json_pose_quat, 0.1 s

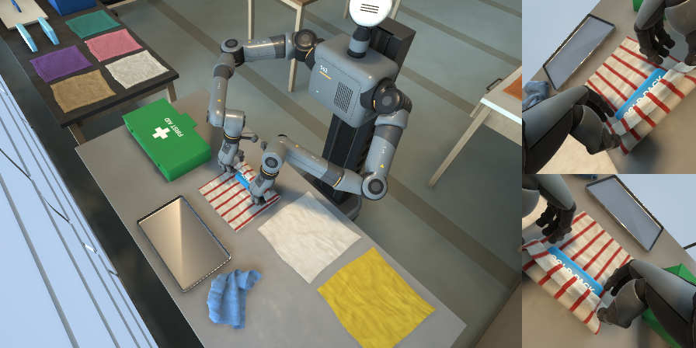R 536 -87 73, -41 -5 -91, 90 11 -42, 33, tips 17 22 124, 26 72 124, 6 72 125, -15 72 121. L 530 84 70, -41 5 -91, -90 14 41, 33, tips 17 -22 124, 26 -71 125, 6 -72 125, -15 -72 121. Base. Camera 1004 603 1106, -40 -46 -80, -78 63 3
{"right": {"position": [0.536, -0.087, 0.073], "rotation": [0.142, -0.647, -0.733, 0.158], "gripper": 0.033, "thumb": [0.017, 0.022, 0.124], "index": [0.026, 0.072, 0.124], "middle": [0.006, 0.072, 0.125], "ring": [-0.015, 0.072, 0.121]}, "left": {"position": [0.530, 0.084, 0.070], "rotation": [0.141, 0.638, -0.741, -0.157], "gripper": 0.033, "thumb": [0.017, -0.022, 0.124], "index": [0.026, -0.071, 0.125], "middle": [0.006, -0.072, 0.125], "ring": [-0.015, -0.072, 0.121]}, "base": [0.000, 0.000, 0.000]}

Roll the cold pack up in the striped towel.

{"right": {"position": [0.528, -0.084, 0.079], "rotation": [0.122, -0.634, -0.751, 0.140], "thumb": [0.017, 0.021, 0.124], "index": [0.026, 0.072, 0.125], "middle": [0.006, 0.072, 0.124], "ring": [-0.014, 0.072, 0.121]}, "left": {"position": [0.521, 0.082, 0.078], "rotation": [0.121, 0.625, -0.759, -0.140], "thumb": [0.017, -0.021, 0.124], "middle": [0.006, -0.073, 0.125], "ring": [-0.014, -0.072, 0.121]}}
